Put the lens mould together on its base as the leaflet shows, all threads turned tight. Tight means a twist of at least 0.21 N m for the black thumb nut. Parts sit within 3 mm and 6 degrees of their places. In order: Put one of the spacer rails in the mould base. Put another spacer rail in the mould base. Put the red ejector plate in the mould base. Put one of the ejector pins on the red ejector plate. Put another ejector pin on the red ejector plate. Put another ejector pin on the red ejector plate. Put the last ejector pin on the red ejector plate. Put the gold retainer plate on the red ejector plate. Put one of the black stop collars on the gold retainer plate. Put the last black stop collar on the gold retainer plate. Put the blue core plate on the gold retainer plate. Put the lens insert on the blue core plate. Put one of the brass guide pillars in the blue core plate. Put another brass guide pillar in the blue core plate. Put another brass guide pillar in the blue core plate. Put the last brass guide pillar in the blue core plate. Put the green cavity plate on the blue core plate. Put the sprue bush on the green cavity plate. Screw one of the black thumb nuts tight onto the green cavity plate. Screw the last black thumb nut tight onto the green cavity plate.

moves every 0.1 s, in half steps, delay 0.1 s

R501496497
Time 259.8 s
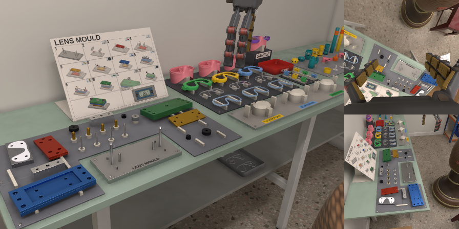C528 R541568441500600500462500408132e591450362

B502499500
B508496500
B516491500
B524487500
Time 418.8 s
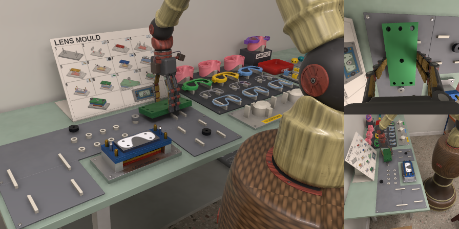C528 R497640527508599491563488423084e529503464

R473452397504502503500
R472460398502500504500
R472466398501500502500
R473464397501502502500
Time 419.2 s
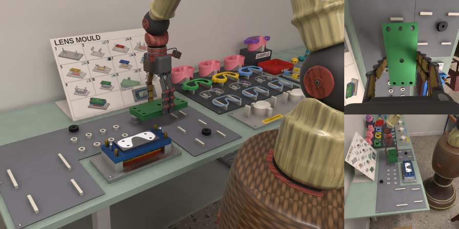C528 R491631505505600495562493422084e528488449

R473464397502502504500
R473468395502502504500
R472474393502502504500
R472478393502502504500
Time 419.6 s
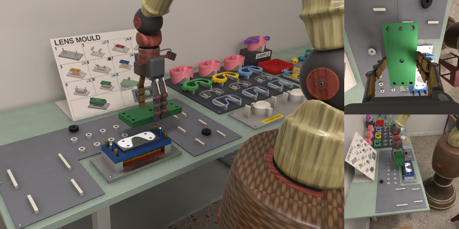C528 R484625479503600498561497421084e527476431

R473480395504502503500
R473484397
R476494416501500502500
R484502441
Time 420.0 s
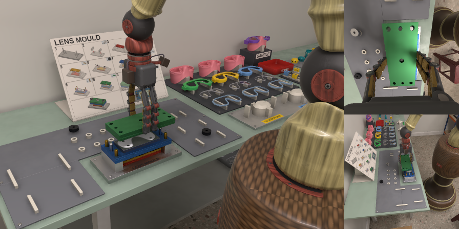C528 R479624460502600500560499420084e527472420

R494502470
R498496492
hold
hold
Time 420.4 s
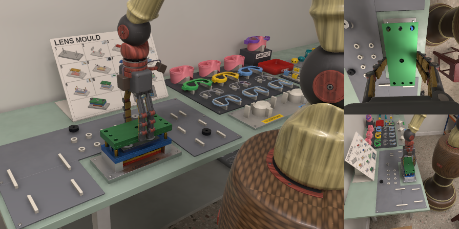C528 R477625454501600500560499420084e526471417

R500494500501500502500
Re483496511
hold
hold
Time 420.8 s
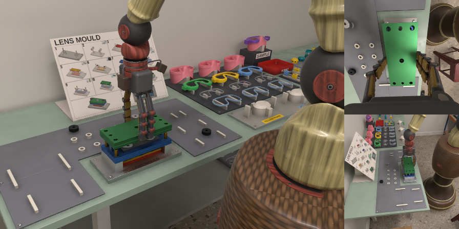C528 R477625454500600500560500420084e525471417

R502502499
R502508499
R502510499
R502508499
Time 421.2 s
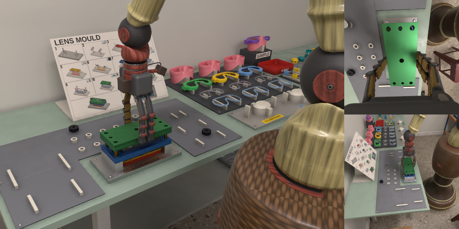C528 R477627455500600500560500420084e524472418

Re483506511
hold
hold
hold
